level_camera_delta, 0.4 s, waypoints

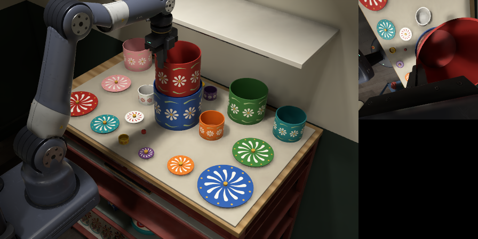R -58 755 1211, -1 100 1, 66 0 75, 2. Base. Camera 1038, 0 64 77, 100 0 0

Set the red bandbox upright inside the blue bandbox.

R505588505498500503498 B500500500
